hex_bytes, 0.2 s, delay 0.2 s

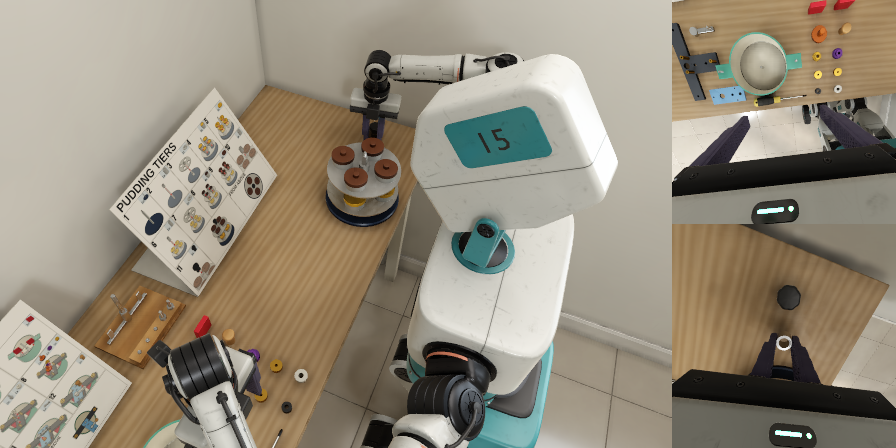R 110 1078 1096, 0 100 0, 97 0 -23, 26. L -157 862 240, 0 100 0, 38 0 92, 128. Base. Camera 1123, 0 80 60, 100 -1 0

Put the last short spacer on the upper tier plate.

7758035CA800800800FFF800800800800800800000800800800
